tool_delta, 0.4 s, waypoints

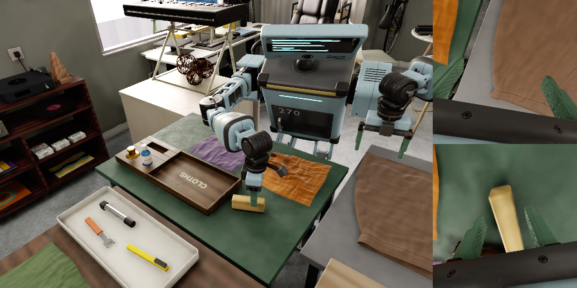R 90 688 708, -1 100 0, -24 0 -97, 55. L 477 548 745, 0 100 0, 90 0 -44, 110. Base. Camera 755, -3 55 83, 100 6 0

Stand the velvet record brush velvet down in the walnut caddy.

R491500527500500499500 L500500500 B500500500
